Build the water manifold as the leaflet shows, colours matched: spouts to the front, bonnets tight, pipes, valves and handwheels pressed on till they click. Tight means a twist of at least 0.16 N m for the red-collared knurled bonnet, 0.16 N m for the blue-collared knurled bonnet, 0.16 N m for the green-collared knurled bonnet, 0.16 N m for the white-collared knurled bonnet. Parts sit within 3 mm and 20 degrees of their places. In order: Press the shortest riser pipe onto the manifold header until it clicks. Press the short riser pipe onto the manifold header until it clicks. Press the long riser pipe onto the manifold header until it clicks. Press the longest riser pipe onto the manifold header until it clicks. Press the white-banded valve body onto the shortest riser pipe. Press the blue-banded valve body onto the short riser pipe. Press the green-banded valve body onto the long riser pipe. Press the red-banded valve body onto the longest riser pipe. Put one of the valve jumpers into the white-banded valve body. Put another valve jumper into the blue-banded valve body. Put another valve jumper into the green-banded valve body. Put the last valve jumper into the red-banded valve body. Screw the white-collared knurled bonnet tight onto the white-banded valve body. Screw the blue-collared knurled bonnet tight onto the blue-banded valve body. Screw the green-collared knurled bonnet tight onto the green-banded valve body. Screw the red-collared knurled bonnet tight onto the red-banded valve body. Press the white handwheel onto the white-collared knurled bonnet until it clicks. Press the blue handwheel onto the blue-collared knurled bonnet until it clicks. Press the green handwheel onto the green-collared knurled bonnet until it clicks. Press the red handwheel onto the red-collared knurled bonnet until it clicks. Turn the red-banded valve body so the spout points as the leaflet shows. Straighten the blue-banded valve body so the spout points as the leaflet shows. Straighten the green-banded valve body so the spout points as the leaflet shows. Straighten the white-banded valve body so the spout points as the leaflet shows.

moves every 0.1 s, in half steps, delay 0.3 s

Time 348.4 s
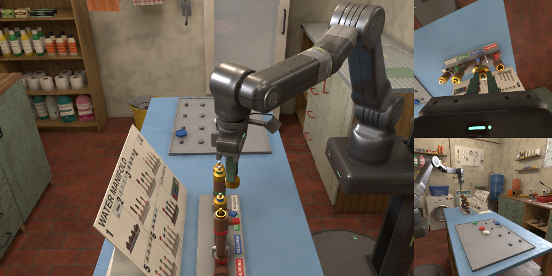C531 R511628414500600501477501403016e588556467

R501506492499492502500
R503500499
hold
hold
hold
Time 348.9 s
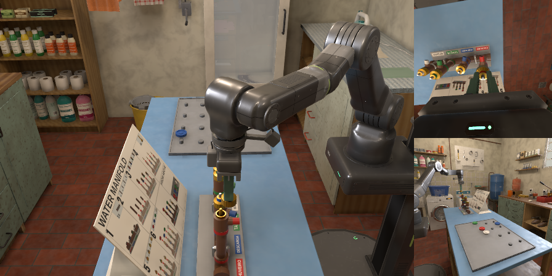C531 R509631404500600500494500400016e584565458

hold
R502496505
hold
R502496505
hold
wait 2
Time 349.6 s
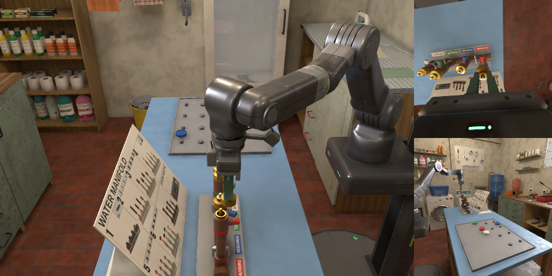C531 R509631404500600500494500400016e584565458

R486510503
R471522501
R478528502
R495522502
R503518503
R503520503
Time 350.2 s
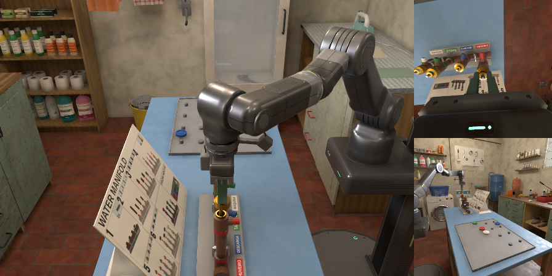C531 R504634404500600500494500400016e581568457

R501522503
R502520501
R504512502
hold
hold
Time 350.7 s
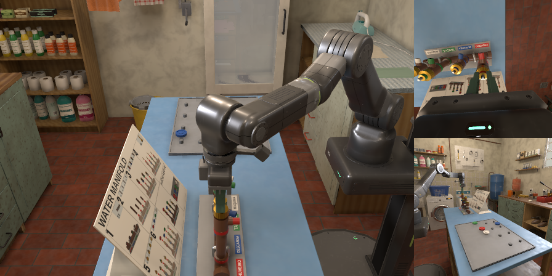C531 R504640404500600500494500400017e580569457

R502514501501546498500
R503514503500592500500
R503514503500610500500
R503514503499610497500
R503514503499612497500
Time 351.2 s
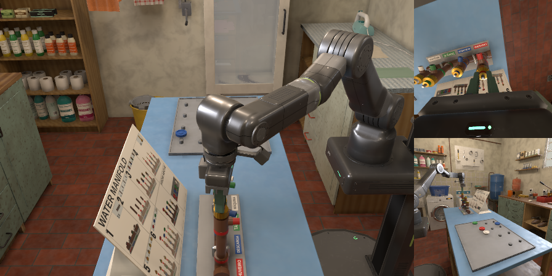C531 R504640404499600500472500404016e580569457

R503514503501612498500
R504514502501612498500
R504514502501612498500
R504514502501612498500
R503514503501612498500
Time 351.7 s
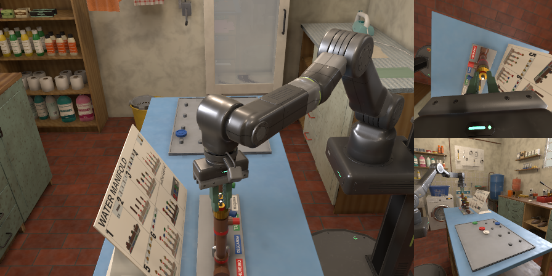C531 R504640404499600500403499474016e580569457

R503514503501612498500
R503514503500612500500
R504514502500612500500
R504514502499612497500
R503514503499612497500
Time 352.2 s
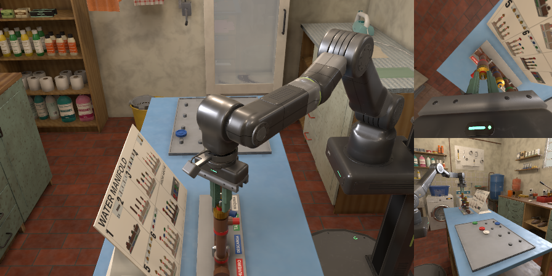C531 R505640404500600500428500570016e580569457

R503512503501612498500
R503512503501610498500
R503512503501610498500
R503512503501612498500
R503514503501612498500
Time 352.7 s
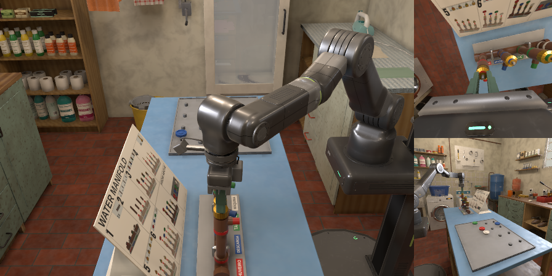C531 R505640404499600500523500597016e580569457

R503514503500612500500
R503514503500612500500
R502514501501612498500
R503512503501604498500
R503512503501566498500
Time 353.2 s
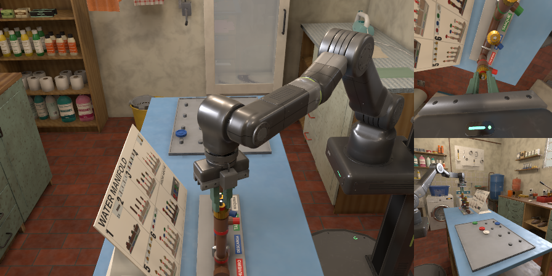C531 R505640404499600500595501531016e580569457

R503512503500526500500
hold
hold
R502512501501500498510
R503512503501500498506
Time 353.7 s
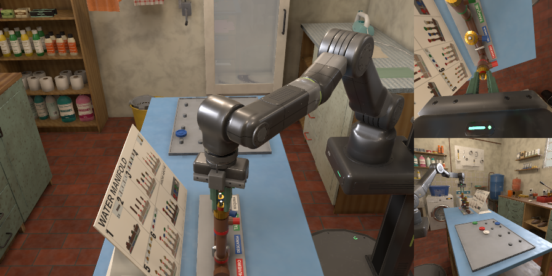C531 R505640404499600500596501471016e580569457

R503512503
hold
hold
R503504503
R501500503
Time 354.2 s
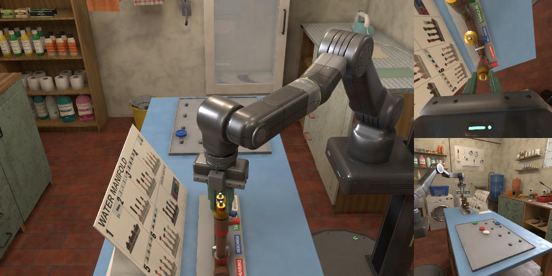C531 R505641404500600500596500471026e580569457

R501494503
R503490503500492500500
R503490503500454500500
R503494503499414502500
R501498503499394502500
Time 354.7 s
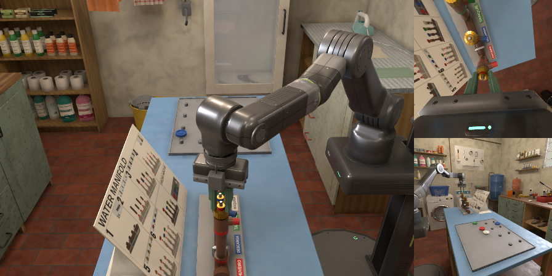C531 R505641404500600500596500471022e580569457

R502498501500390500500
R502498501501390498500
R503498503500390500500
R503498503500390500500
R503498503500390500500
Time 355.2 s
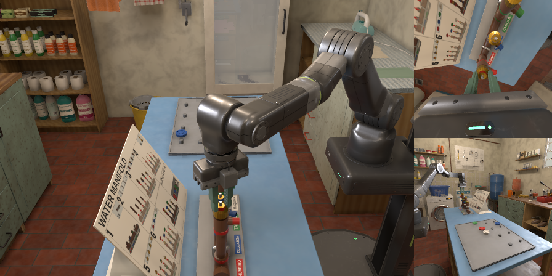C531 R505640404500600500585500552022e580569457

R502498501500390500500
R502498501500390500500
R501498503500390500500
R501498503500390500500
R503498503500390500500
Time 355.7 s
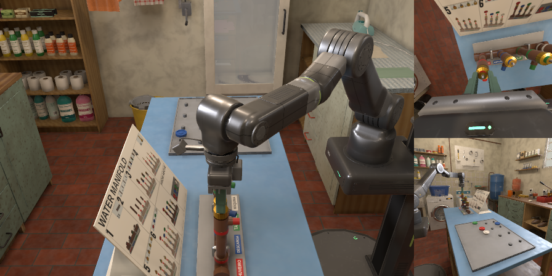C531 R505640404500600500499500600022e580569457

R504498502500388500500
R502498501500388500500
R501498503500390500500
R503498503500390500500
R503498503500390500500
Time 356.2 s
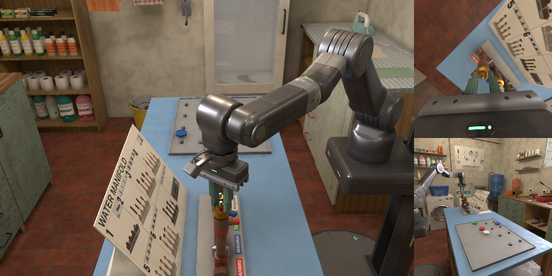C531 R505640404500600500414500550022e580569457

R502498501500390500500
R502498501500390500500
R502498501500390500500
R503498503500390500500
R503498503500390500500
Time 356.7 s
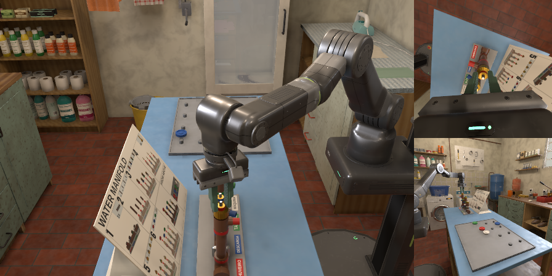C531 R505640404500600500412501452022e580569457

R503498503497398501500
R502504501497436501500
R501510503500476500500
R501514503
R503512503500508500500
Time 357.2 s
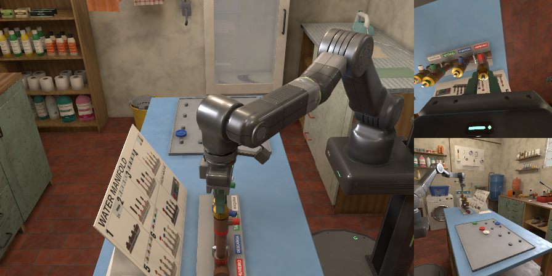C531 R505640404500600500490500401022e580569457

R503514503500546500500
R502514501500586500500
R502514501501604498500
R501514503501608498500
R501514503500610500500
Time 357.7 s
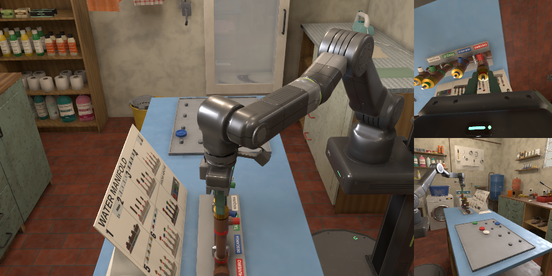C531 R505641404499600500473500404022e580569457

R503514503500610500500
R503514503500610500500
R501514503501610498500
R501514503501610498500
R501514503500610500500
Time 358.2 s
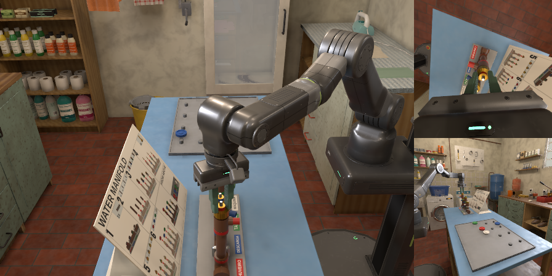C531 R505641404500600500404500470023e580569457

R503514503500610500500
R503514503501610498500
R503514503501610498500
R503514503500610500500
R503514503500610500500
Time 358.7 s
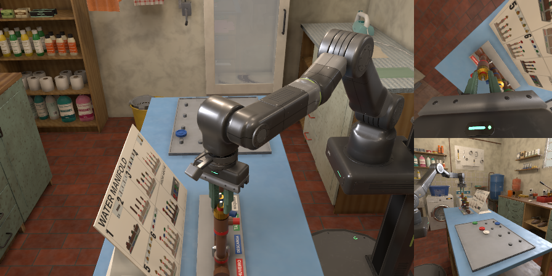C531 R505641404500600500424500565022e580569457

R503514503501608498500
R501514503501608498500
R501514503501610498500
R503514503500610500500
R503514503500610500500
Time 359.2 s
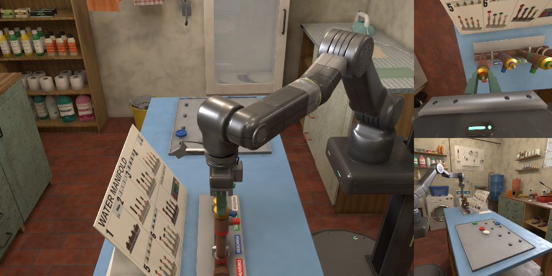C531 R505641404500600500513500599023e580569457

R503514503498610499500
R503514503499610497500
R501514503501610498500
R502514501501602498500
R504514502500564500500
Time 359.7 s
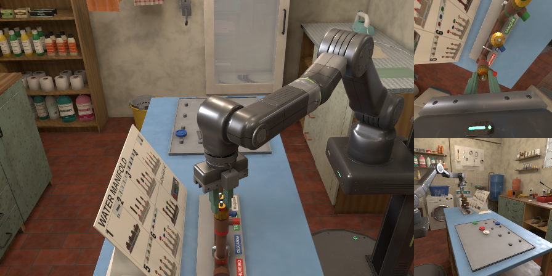C531 R505641404500600499591501542022e580569457

R503514503500526500500
hold
hold
R503508503
R504502502
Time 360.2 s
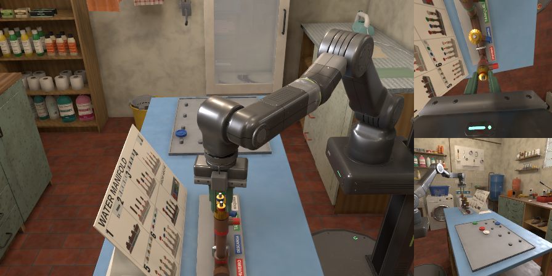C531 R505641404499600500599501485022e580569457

R504496502
R503492503500494500500
R503492503500456500500
R503494503500416500500
R501498503500396500500
R501498503500394500500
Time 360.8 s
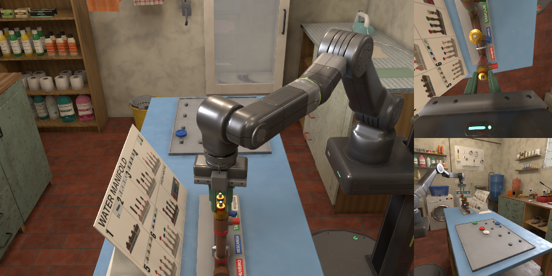C531 R505641404500600500599500486022e580569457

R502498501500394500500
R504498502500392500500
R504498502500392500500
R501498503500392500500
R501498503500392500500
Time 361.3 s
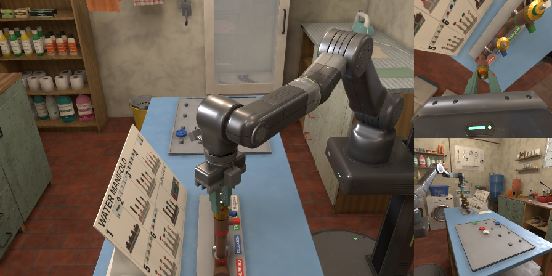C531 R505640404500600500565500576022e580569457

R503498503500394500500
R503498503500394500500
R502498501500392500500
R502498501500392500500
R503498503500394500500
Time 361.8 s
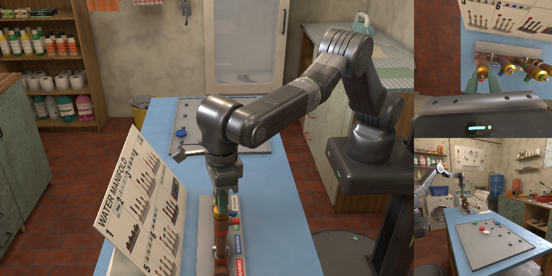C531 R505640404500600500471500596022e580569457

R503498503500394500500
R501498503500392500500
R502498501500392500500
R502498501500394500500
R504498502500394500500
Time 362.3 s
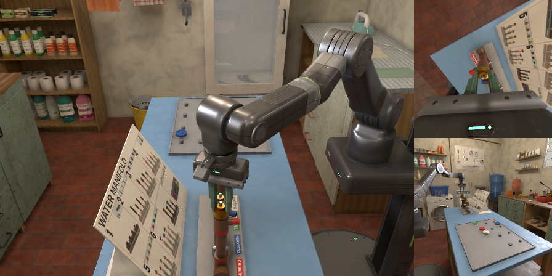C531 R505640404500600500404500527022e580569457

R503498503499392502500
R501498503499392502500
R501498503500394500500
R502498501500394500500
R503498503500400500500
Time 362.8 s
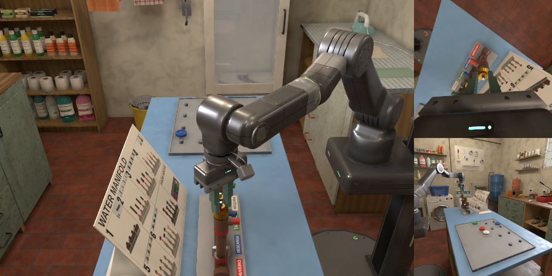C531 R505640404500600500426500433022e580569457

R503504503500436500500
R503510503
R502514501
R502514501500508500500
R502516501500544500500
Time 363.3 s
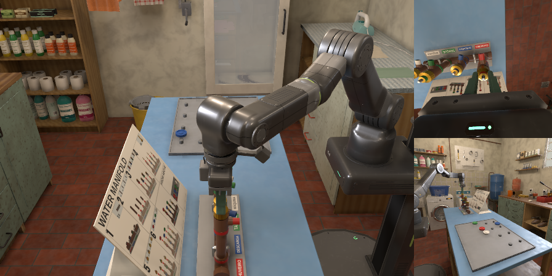C531 R505641404500600500494500400022e580569457

R502516501500584500500
R502516501500606500500
R501516503501610498500
R501516503501610498500
R501516503500610500500
